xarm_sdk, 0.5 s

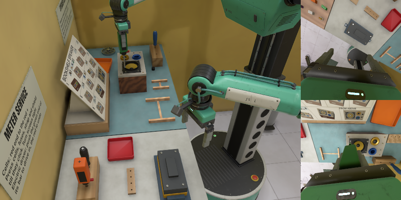R 518 -414 321, 1 0 -100, -17 -99 -1, 42. L 550 290 333, 0 0 -100, 0 -100 0, 110. Base. Camera 938 737 963, -34 -68 -65, -89 46 -1
right.set_servo_cartesian([518.2, -413.7, 321.0, -179.7, -0.3, -9.6])
right.set_gripper_position(323)
left.set_servo_cartesian([550.4, 289.8, 333.3, 180.0, 0.2, 0.0])
left.set_gripper_position(850)
base.move(0.0, 0.0, 0.0)

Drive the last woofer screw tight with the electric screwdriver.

right.set_servo_cartesian([485.1, -497.9, 329.4, -179.8, -0.2, -9.6])
right.set_gripper_position(246)
left.set_servo_cartesian([549.4, 289.4, 333.7, 179.9, 0.2, 0.0])
base.move(-0.2, 0.2, 0.0)
